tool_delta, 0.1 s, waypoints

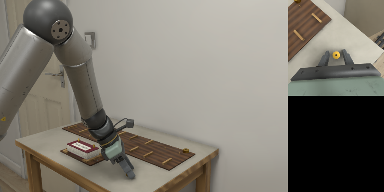R -50 450 852, 49 87 6, 12 0 -99, 44. Base. Camera 466, 0 22 97, 100 1 0

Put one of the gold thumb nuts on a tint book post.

R500500500500500500470 B500500500
